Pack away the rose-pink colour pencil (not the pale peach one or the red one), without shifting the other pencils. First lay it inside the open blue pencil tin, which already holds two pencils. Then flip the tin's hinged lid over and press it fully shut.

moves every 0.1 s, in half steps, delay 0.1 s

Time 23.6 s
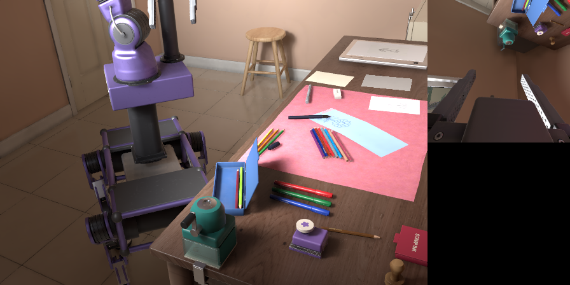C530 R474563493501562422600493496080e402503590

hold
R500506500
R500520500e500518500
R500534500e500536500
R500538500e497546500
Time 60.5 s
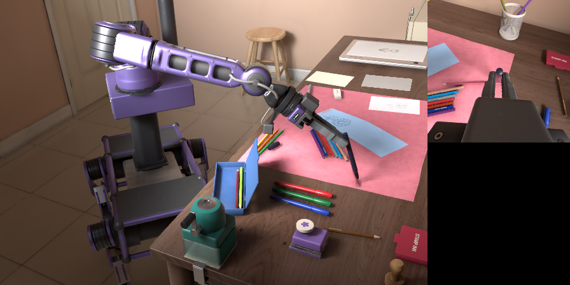C530 R568632469578560481476500403010e435574502

R472498506502500507500
R472498509500500506500
R469498512502500504500
R471500513502498504500
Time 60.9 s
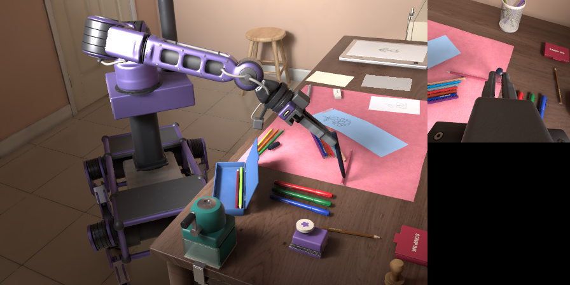C530 R562631471575564481476500403010e431571503

R475500515
R487500510
R494500503
hold
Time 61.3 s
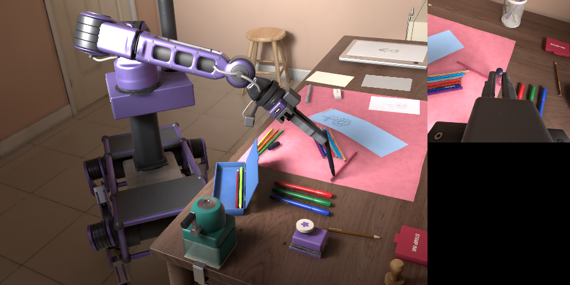C530 R558631473574565482477500403010e426569504

hold
R503490500
R507478504500498500500
R519478526500492497500
R529486553498486496500
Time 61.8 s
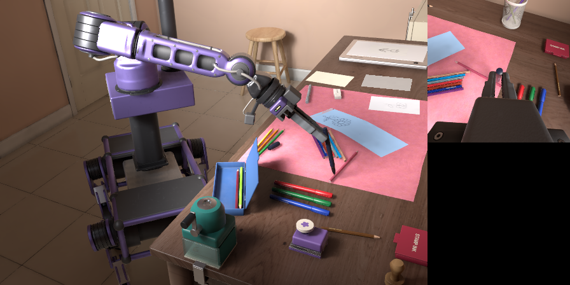C530 R558629474574565483477500403010e426568504

R537496574500482494500
R537500583500480492500
R534504574500482492500
R530506564500486492500
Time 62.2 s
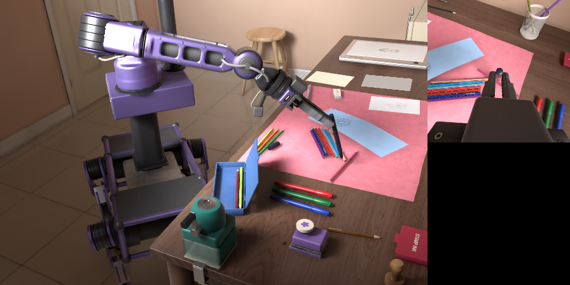C530 R565627488578562491489500401010e429569504

R521510545500490494500
R512512522500494497500
R506516511
R503518503
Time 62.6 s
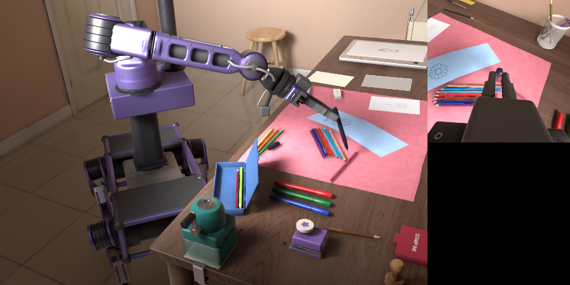C530 R570629498581558498497500400010e432570503

R507512496
R512506487500502497500
R515502484500504494500
R517502480498504493500
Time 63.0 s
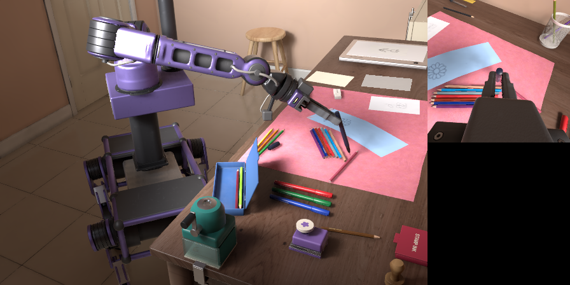C530 R571632497582557498497500400010e434572503

R518502478498504493500
R518502473500506492500
R516502471498506490500
R515504470498506490500e506526494
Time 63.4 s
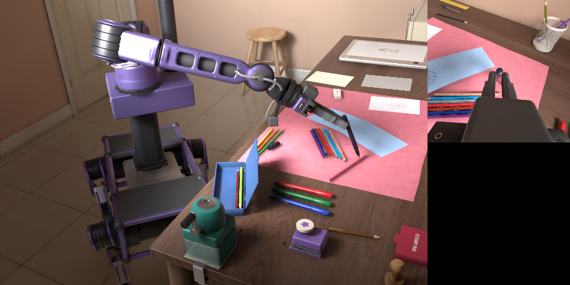C530 R575632492585553494493500400010e436574502

R512504470498506490500e500538492
R511502471500506492500e497540492
R507500481
hold
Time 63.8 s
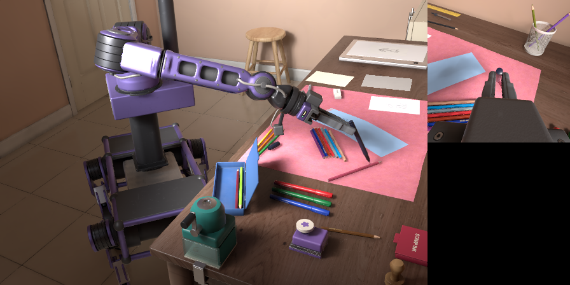C530 R578633486588547490489500401010e437580501

hold
hold
R499488501
R494478500500500503500
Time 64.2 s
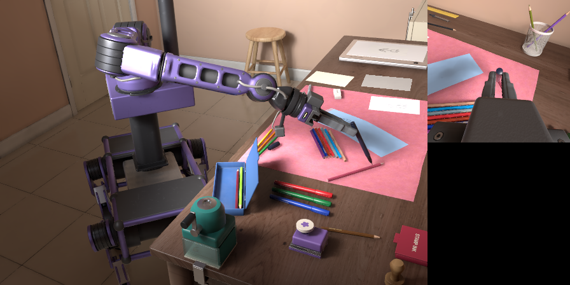C530 R578633485588546490489500401010e437581501

R478476485500504511500
R461480465503508520500
R447486454505510521500
R441494457503512520500
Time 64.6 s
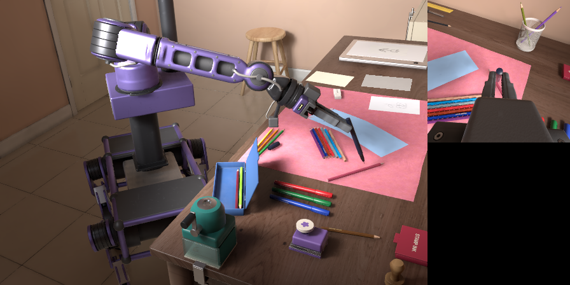C530 R573628480583555487485500401010e436573503

R444502466503510517500
R454508475502508513500
R471516484
R484518493500502503500
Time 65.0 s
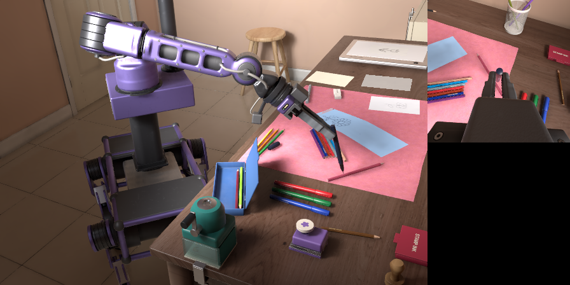C530 R561630474575564483478500402010e429569504

R490512504500500503500
R490504516501498501500
R488500524501496501500
R486500529501494501500
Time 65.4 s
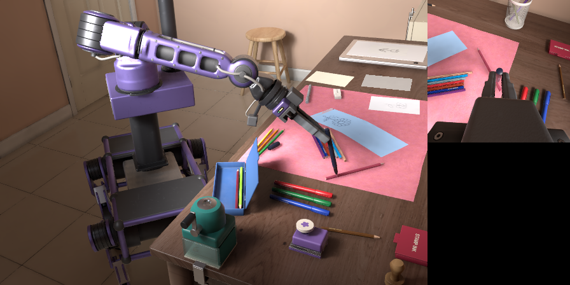C530 R559631476574565484479500402010e427568504

R488498536499492501500
R491500536500492500500
R494500535501492501500e486506497
R494500530501492501500
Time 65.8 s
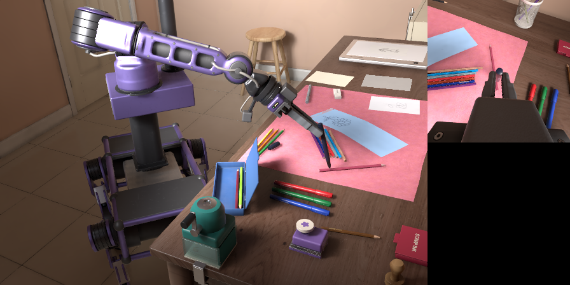C530 R557631483575565488484500401010e425566505

R498500520
R500500508500498500500
hold
hold
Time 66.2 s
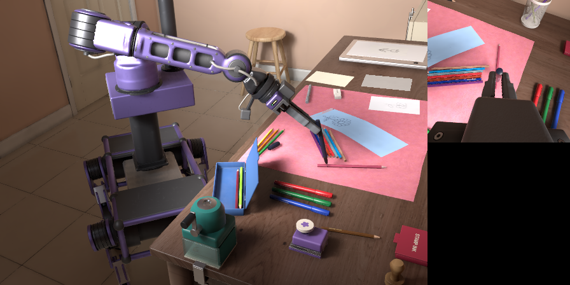C530 R556631486575566490487500401010e423567504

R499490499
R498478496
R498466496
R501462499496496502500
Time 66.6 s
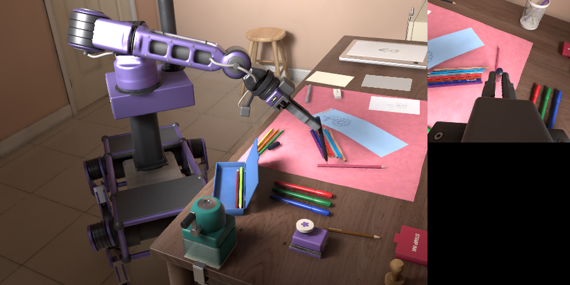C530 R556628486575566490487500401010e423567505

R500474500475478503500
R500492500452458507500
R500502500434442508500
R501500501422432512500e497510497
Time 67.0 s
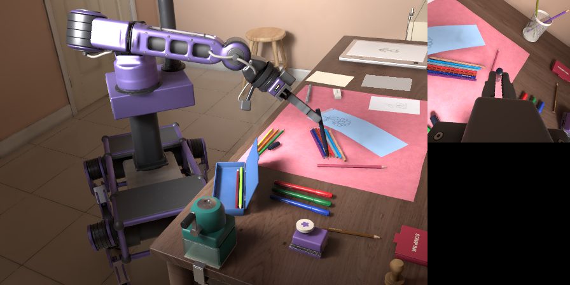C530 R556624486575566490509476403010e422567505

R500500500418428513500e500500500
R500500500417428512500
R500500500417428512500e499496501
R500500500417428512500
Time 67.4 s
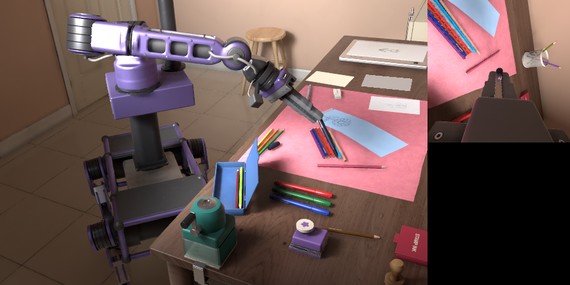C530 R556624485575566490557429460010e422569504

R501500501417428512500e500502500
R499502499420428512500e501496501
R500498500428436511500
R500500500438446510500
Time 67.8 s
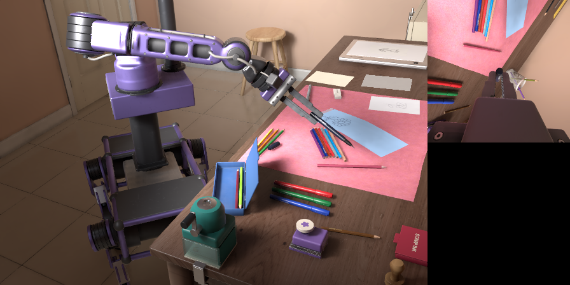C530 R556623486575566490565430528010e422568504

R500504508462466505500
R500506520480482500500
R501512537486486500500
R500518552483482500500
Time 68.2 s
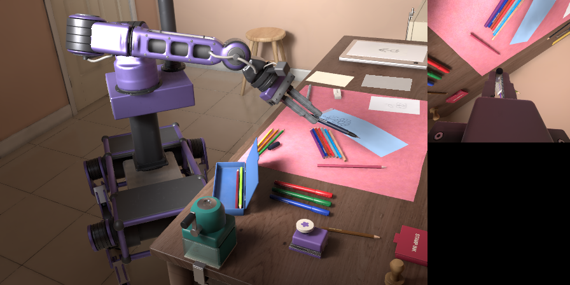C530 R556625488575565490557443559010e421569504

R499524565480476500500
R499526571479474499500
R500526572479474499500
R500526572476474499500
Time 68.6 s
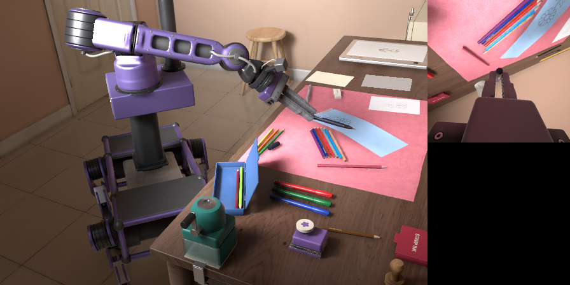C530 R556630502577564493545453576010e421566505

R500526572476474499500
R499526574477474498500
R499528574477476498500
R500526572476476499500
